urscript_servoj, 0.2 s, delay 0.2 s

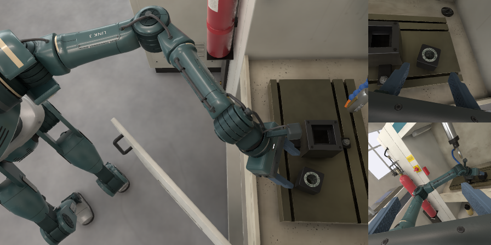R joints 85 17 -33 125 77 -62 -130, 299 73 1317, 18 98 -7, 93 -20 -32, 110. L joints 100 62 -99 76 61 -57 -129, 640 513 1004, 64 32 -70, 46 -89 1, 71. Torso joints 341. Camera 623 252 1669, -33 23 -92, 68 73 -7
servoj([1.4802, 0.2972, -0.5713, 2.1845, 1.3479, -1.0878, -2.2670]) # right
rq_move(0) # right
servoj([1.7466, 1.0865, -1.7293, 1.3199, 1.0727, -1.0024, -2.2577]) # left
rq_move(91) # left
set_torso([0.341])

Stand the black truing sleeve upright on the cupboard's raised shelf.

servoj([1.7129, 1.0501, -1.7278, 1.2284, 1.1088, -0.9530, -2.3232]) # left
